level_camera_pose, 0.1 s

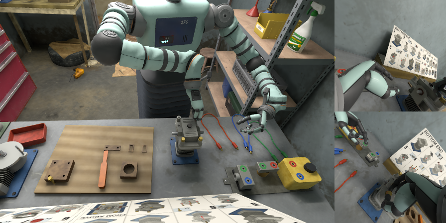R 138 519 479, 0 100 1, 17 1 -98, 5, tips 15 26 89, 15 52 92, 6 37 58. L 315 521 439, -96 26 -8, -9 0 100, 12, tips 13 -22 104, 13 -56 105, 5 -37 62. Base. Camera 678, 4 72 69, 100 -6 0
R535630370500600501517501402005t500500500i500500500m500500500 L579630360404526492491500600012t500500500i500500500m500500500 B500500500

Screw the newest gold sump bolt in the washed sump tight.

R534630369499600501563501423007t500499500i500502500m500500501 L578630360404526492491500600012
